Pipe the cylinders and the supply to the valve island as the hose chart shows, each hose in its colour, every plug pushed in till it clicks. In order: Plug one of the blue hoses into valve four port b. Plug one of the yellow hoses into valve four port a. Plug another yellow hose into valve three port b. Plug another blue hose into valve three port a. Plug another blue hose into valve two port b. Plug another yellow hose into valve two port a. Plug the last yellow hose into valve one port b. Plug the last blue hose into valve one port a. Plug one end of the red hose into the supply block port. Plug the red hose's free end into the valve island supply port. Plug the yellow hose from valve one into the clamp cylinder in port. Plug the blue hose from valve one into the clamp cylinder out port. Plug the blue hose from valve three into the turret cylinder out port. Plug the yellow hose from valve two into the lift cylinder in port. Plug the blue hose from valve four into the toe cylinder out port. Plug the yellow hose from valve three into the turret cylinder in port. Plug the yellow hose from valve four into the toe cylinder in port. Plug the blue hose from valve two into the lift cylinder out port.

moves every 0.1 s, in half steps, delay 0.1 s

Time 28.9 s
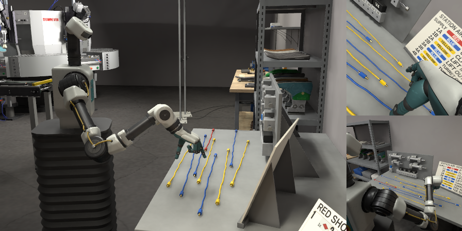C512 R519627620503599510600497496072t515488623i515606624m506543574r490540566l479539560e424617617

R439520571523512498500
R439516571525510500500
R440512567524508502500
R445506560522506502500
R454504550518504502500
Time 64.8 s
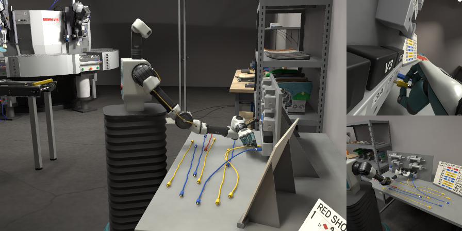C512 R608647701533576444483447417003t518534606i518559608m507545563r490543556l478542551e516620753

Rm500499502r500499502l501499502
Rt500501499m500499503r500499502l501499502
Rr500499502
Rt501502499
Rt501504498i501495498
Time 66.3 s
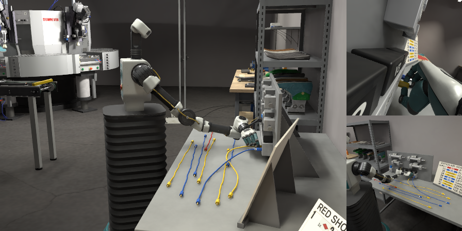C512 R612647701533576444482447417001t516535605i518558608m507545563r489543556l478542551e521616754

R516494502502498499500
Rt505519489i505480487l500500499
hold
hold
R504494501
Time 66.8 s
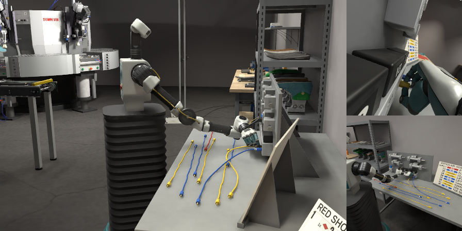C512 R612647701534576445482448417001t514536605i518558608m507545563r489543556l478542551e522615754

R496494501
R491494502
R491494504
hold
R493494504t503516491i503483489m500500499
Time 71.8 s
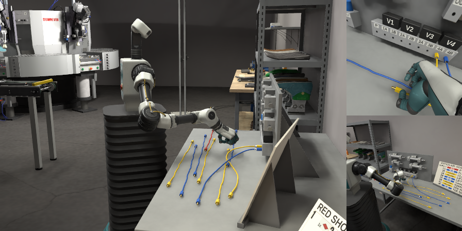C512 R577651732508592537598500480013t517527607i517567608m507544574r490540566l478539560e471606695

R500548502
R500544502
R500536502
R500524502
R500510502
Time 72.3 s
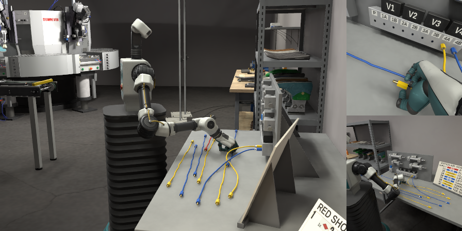C512 R577661732509593537598499478013t517527607i518566607m507544574r490540566l478539560e470615703

hold
Ri499501502
hold
Rt499491500i498512502
R501506502t498488502i497517502
R506504501t498490501i497519501
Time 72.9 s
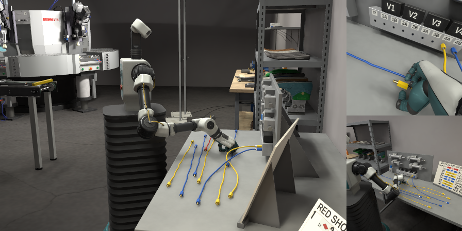C512 R577662732509593536598499478018t517523607i517568606m507544574r490540566l478539560e469616704

R509504498t499494500i498516501
R509504498t498496500
R509504498
R508504500t498498500i499500501
R508506500i500497501
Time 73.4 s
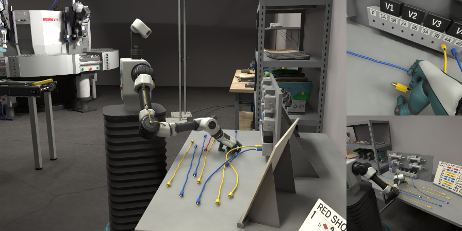C512 R579661732508593537598500478037t516514607i515587608m507544574r490540566l478539560e472617705

R508506500t498500499i500496500
R506506500t498501499i500495500
R504502501t498502499i500495500
R502496500i500495500
R501490502
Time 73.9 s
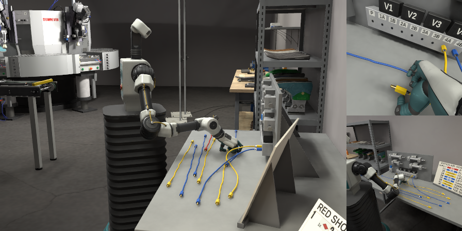C512 R581661731508593536598500478033t515515607i515581608m507544574r490540566l478539560e473618706

Rt501500500i500497500
hold
hold
R498494501t502509500i501491500
R495494503t502512499i502489500
R493496502i501492500
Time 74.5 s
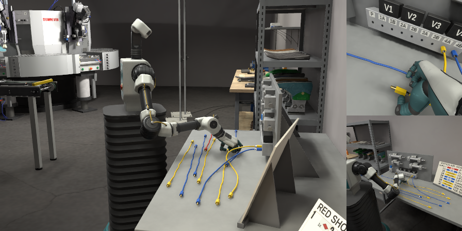C512 R581660732508593536598500478028t516517607i516576608m507544574r490540566l478539560e473617705

R491498504t501506500i501495500
R491498504t499499499i500496498r500500499l501500499
R491500504t499496500i500498500r501500500l501500500
R491502504t500501500
R491504504t500501500i500499500r500500501
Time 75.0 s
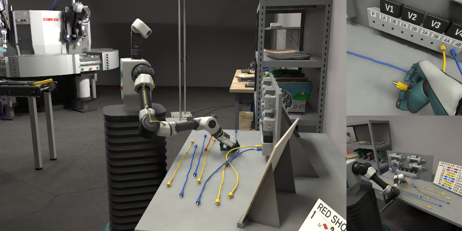C512 R578661732508593536598500478015t517525606i517565607m507544574r490540566l479539559e470616704

R493508504t501509497i502491496m500500498r499500498l500500498
R495510503t500501500i500501500m500500501r499500500l500499500
Ri499503501
Ri499505502r500500501l500500501
Rt500497502
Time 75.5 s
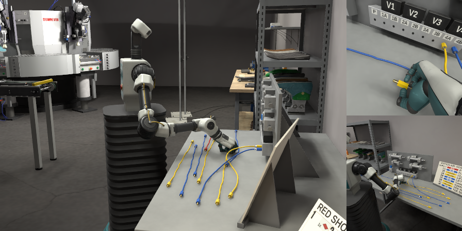C512 R577662732508593536598500478009t517530605i518564607m507544574r490540566l479539560e469617704

Rt500497502
Rt500502502i500496501
Rt500503501
Ri501495500
R500504502t500503500i501495500
R500504502t499501500i500499500
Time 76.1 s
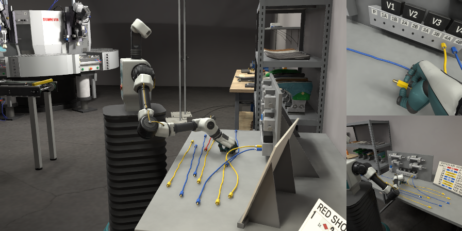C512 R577662732508593536598500478005t518532606i518561608m507544575r490540566l479539560e469616704

Rt500506497i501493496m500500498r500500499l500500499
Rt501514493i502487492m500500497r500500497l501500497
R500504502t502519489i504482488m500500497
Ri504483490m500500497r500500497l501501497
Rt502519490i504483491m500500497r500500497l501500497
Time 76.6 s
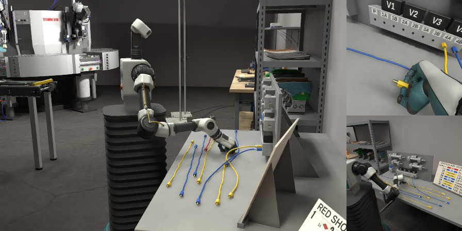C512 R577662732508593536598500478002t518534605i519558606m507544572r490540563l479539557e469617704

Rm500500497l500500498
Rm500500497r500500497l500500498
Rt502519489i504482490m500500497l500500498
Rm500500497r500501497l500501498
R500496502
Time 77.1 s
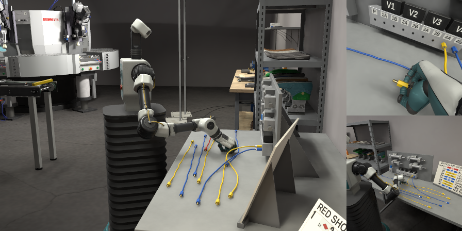C512 R577662732508593536598500478001t518535605i519558607m507544567r490540559l479540553e469617704

R500488502m500500497l500501498
R501480502t502517489i504484490r500501499
R501472502500502500500t501513492i502488493m500501498r500501498l500501498
R502464500495514497500t501509495i502492496m500501498
R503460497491526494500t501508496r500501499l500501499
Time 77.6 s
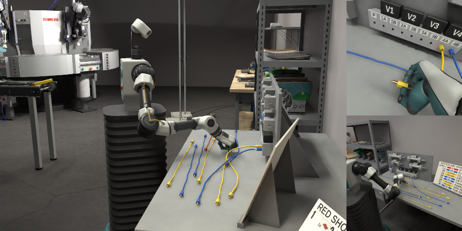C512 R577658732509593536597500477002t517534606i522557607m507544563r490541556l478541551e470614702

R506462493490534491500t502509495r499502500
R511468490488536491500t503512493i500489494
R513474489488536491500t503514492i501488493m500500501l500500501
R516480487488536491500t503516490i502486492
R516484486488534491500t502518489i503484491
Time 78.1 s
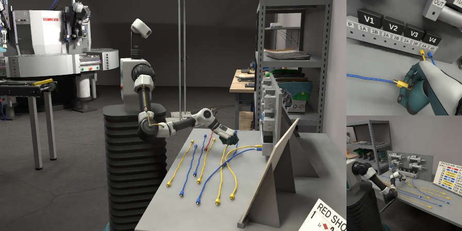C512 R580650729526594522585489449002t518534606i519557607m507545562r489543556l478542551e469621709

R518486486488534491500t503520487i504483489l501500500
R518488486488536491500
R518490486488536491500t503521487i504481489
R518492488488534491500
R518494488488534491500
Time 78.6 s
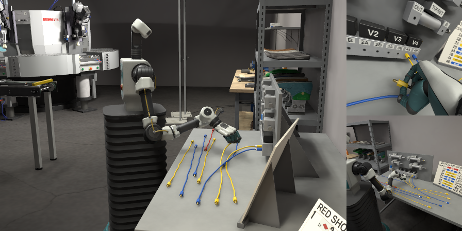C512 R586647724537593502564476427002t519535606i519557607m507545563r489543556l478542551e474632727

R518496488488536491500
R519496488488536491500
R519496488488536491500t502519489i504483490
R519496488488536491500t502515492i503487493m500500499r500500499
R521496489488536491500t501511495i502491496m500501499l500500499
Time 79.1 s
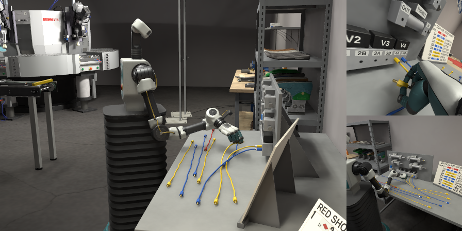C512 R591647719542588478532462413002t518534606i518557607m507545563r489543556l478542551e486635745

R521498489488534491500t501510495
R523498489488534491500
R524500487488536491500m500500501l501500501
R528500488488536491500
R530502489488534491500
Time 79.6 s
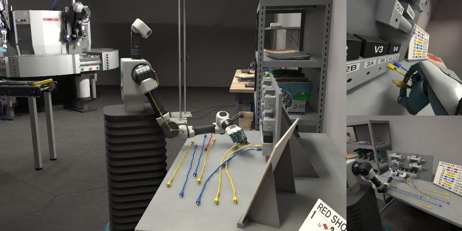C512 R597647715539582457503453412003t518534607i520557608m507546562r490543555l478542550e497633753

R535504490489530493500
R537504491491524494500
R524502494495514497500
hold
hold
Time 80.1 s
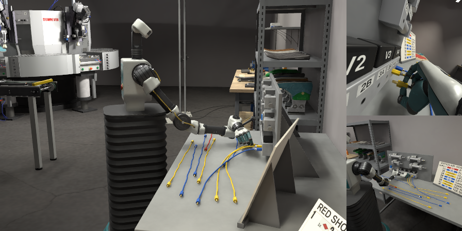C512 R605648712533576444482446417003t518534607i520557608m507546563r490543555l478542550e513623759

R496494501
hold
hold
hold
Rt503511494
hold
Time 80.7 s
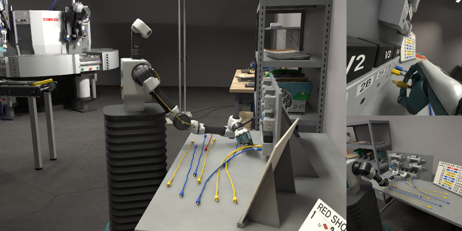C512 R605648712533576444483447417003t518534607i520557608m507546563r490543555l478542550e513623759

hold
hold
hold
hold
R500496500500502498500
R509494498501506496500
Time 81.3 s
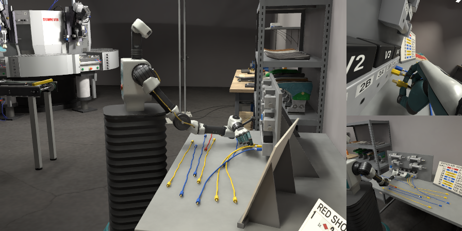C512 R605648712533576444482447417003t519534606i520557608m507546563r490543555l478542550e514623759

R517492496500508494500
R517492496500506494500
R513494499
R508494500
R506494500
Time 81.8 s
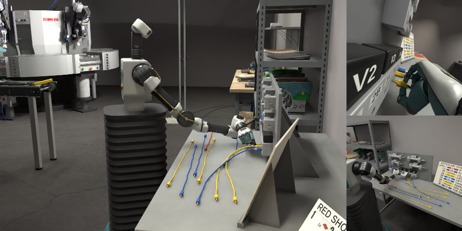C512 R609648711533575443477447418003t519534606i520557608m507546563r490543555l478542550e519618760

hold
hold
hold
R499492504t502509495i500494497
R501488504t502507496i500495498
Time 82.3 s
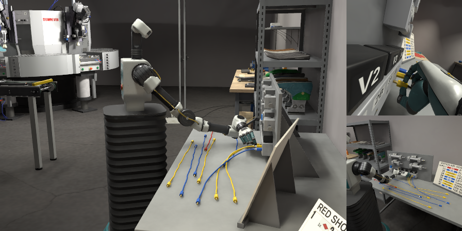C512 R610648710533575443477448418003t519534606i519557608m507546563r490543555l478542550e520617760

R501488504t501506497i500496499
R502490500t501505497
Rm500499500r500500501
hold
hold
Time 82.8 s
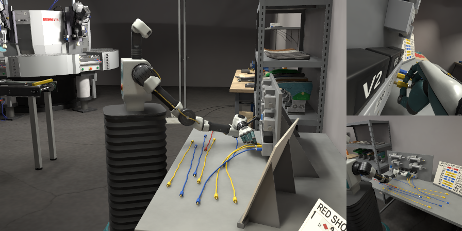C512 R610647711533575443477448418003t518533606i518558609m507545563r490543556l478542551e520617760

R502496500t502511495i501491495m500500502r500499501l500499501
R506496500t503518490i503484490
R510494501t504522486i504480486m500500501
R512494501i504481487m500500499r500501499
R512494501t505522486i504481488
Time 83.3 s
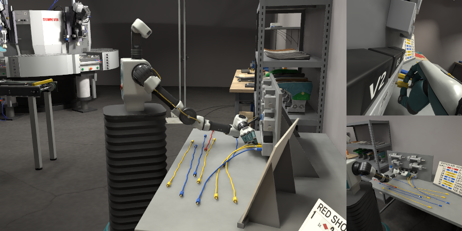C512 R612647710533575443477447418002t517534606i519557608m507545564r490542557l478541552e523615761

R516494502l501501499
R518492501
R521492499
R516494500
R516492500t504520488i504480487
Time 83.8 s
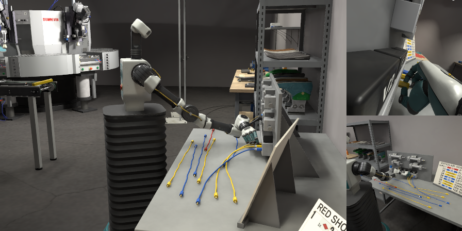C512 R614647710532575442477447418001t516535605i518558608m507545563r490543556l478542551e525611761

hold
hold
hold
hold
R504494501
R494496500
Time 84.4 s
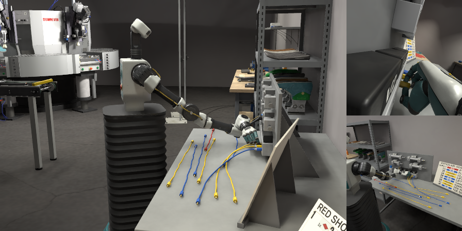C512 R614647710533575443476448418000t514536605i519558608m507545563r490543556l478542551e526611761

R491496502
R489496503
hold
Rt504518489i503481487m500500499r500500499
Rt504519489i504481487
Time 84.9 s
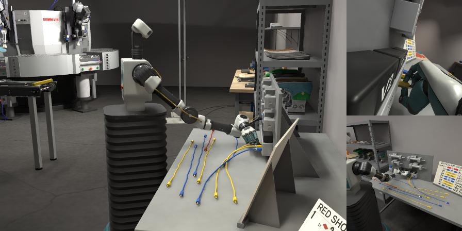C512 R614647710533575443477448418001t516535605i519557608m507545563r490543556l478542551e524614761

Rt504520488i504480486
Rt503516491i503484490
R496496501t501506497i501494497
R500496500t500499500i500501500
Rt500497501i500503500
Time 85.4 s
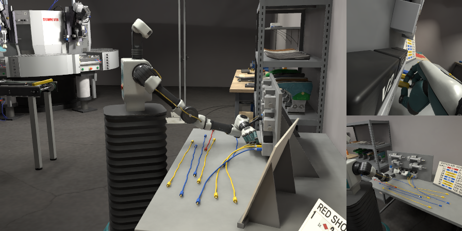C512 R614647710533575443477448418002t515535606i518558609m507545562r490543556l478542551e524613761

Rt500495501i500504500
Rt501491501i500509499m500499505r500498504l500498504
Rt502492501i500507499m500499506r500499504l500499503
Rt502498499i499504499m500500506r500498507l501498505
Rt501501499i499500500m499500506l500499503
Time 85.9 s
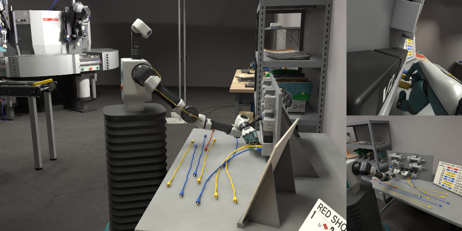C512 R614647710533575443477448418016t517525607i518567608m507544568r490541560l478540554e524613761

R492488508500498500500m499500506r500500503
R479478517503492503500t500501500r500500502l500500502
R469468523505486503500m500500502r500500502
R460462527505482503500l501500502
R455456530507478506500r500500502
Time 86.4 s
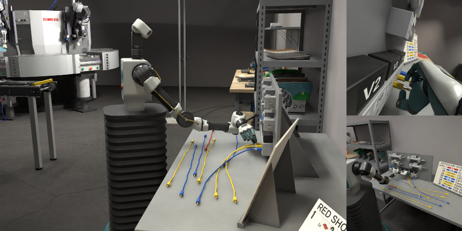C512 R609642714536578448486450415013t517527606i517567608m506544574r490541565l478539558e515622759

R450452533508474508500l500500501
R446450534510470509500l500500501
R444450533512466509500
R444452533513464507500
R444456533513464507500
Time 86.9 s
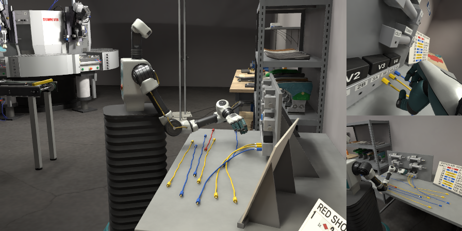C512 R597631723541584466511458410013t517527606i517567608m506543574r490541566l478539559e501631757

R444462533512466509500
R444466533512466509500
R444474535512464509500
R441484537512464509500
R443498539512466509500
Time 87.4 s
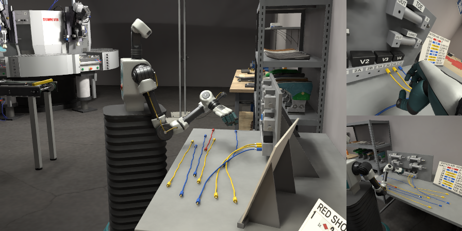C512 R582624732542590489543470415013t517527606i517567608m506543574r490541566l478539559e488636752

R448514541512466509500
R453530538514464512500
R458540537514464512500
R462548536514464510500
R464554536512464509500
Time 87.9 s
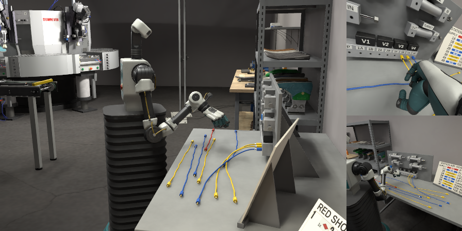C512 R568633744532594514573485433013t517527606i517567608m506543574r490541566l478539559e470637740

R461556540512464509500
R458556543514466510500
R451554547514466510500
R442544551513468507500
R447528544509476504500
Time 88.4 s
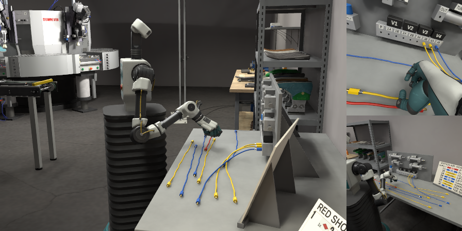C512 R555647755517593532591498458013t517527606i517567608m506543574r490541566l478539559e452634731

R471512526505488503500
R494502509
hold
hold
hold
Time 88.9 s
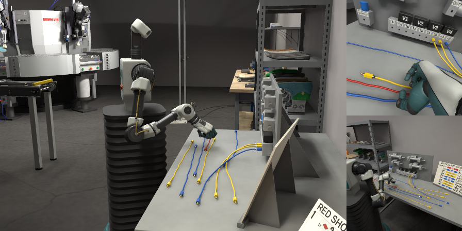C512 R551649758514593535593500463013t517527606i517567608m506543574r490541566l478539559e449634731

hold
R503500505
hold
hold
hold
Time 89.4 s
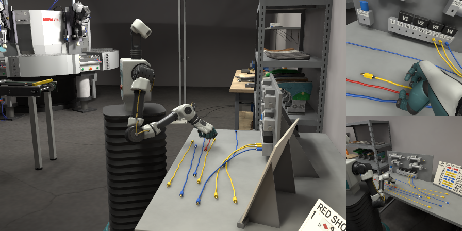C512 R552649758514593535593500463013t517527606i517567608m506543574r490541566l478539559e449634732

B500504504
B500514517
B500529535
B499541549
B499546554
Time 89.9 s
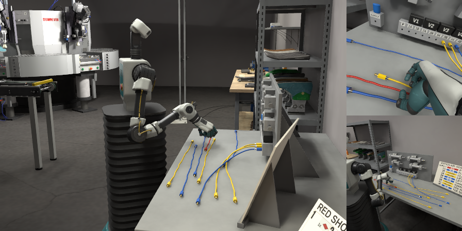C512 R553650778510593537596501472013t517527606i517567608m506543574r490541566l478539559e453635745

B500543550
B500534539
B500517521
hold
hold
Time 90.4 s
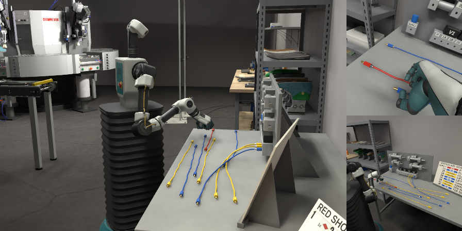C512 R552649807506593536599500483013t517527606i517567608m506543574r490541566l478539559e457634757

hold
hold
hold
hold
hold
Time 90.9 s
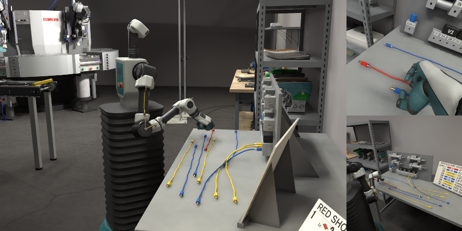C512 R552649805506593537598500483013t517527606i517567608m506543574r490541566l478539559e457634758

hold
hold
hold
R499516506500498500500
R496536507
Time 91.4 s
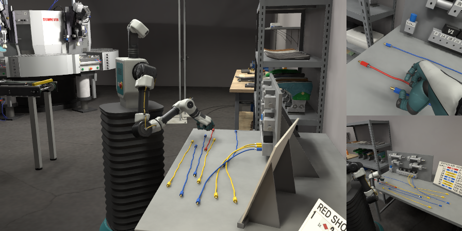C512 R552651804506593537599500483013t517527606i517567608m506543574r490541566l478539559e456634758

R497544505498498500500
R497540503
R500534502
R500526502500498500500
R493512504500496500500
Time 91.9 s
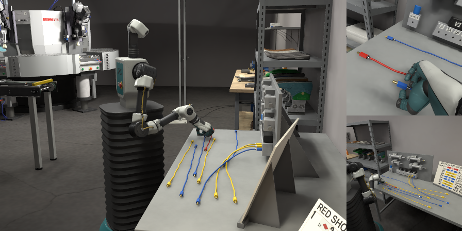C512 R552660805506593537599500484013t517527606i517567608m506543574r490541566l478539559e452635761

R486502505500492498500
R484500506500490498500
R486500505500490500500
R495502503
R502504500
